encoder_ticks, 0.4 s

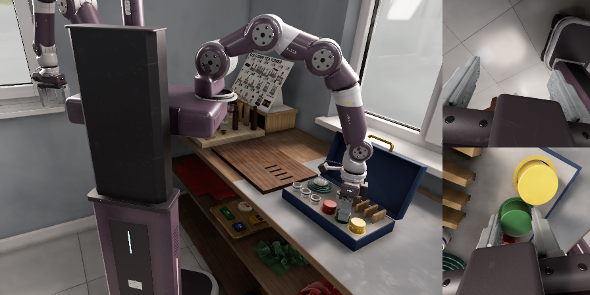R joints 95 60 36 61 0 22 7, 22 -615 68, 0 -1 -100, -98 21 0, 41. L joints 66 32 15 111 0 22 -66, 203 518 257, 0 0 -100, 0 -100 0, 94. Torso joints 837. Base. Camera -825 -400 645, 89 19 -42, 22 -97 3
3129,2736,2453,2746,2048,2301,2125,41,2804,2408,2222,3308,2047,2302,1293,94,837,0,0,2048

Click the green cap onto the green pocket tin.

3130,2693,2459,2778,2044,2311,2128,1,2804,2407,2222,3309,2047,2303,1293,94,837,0,0,2048
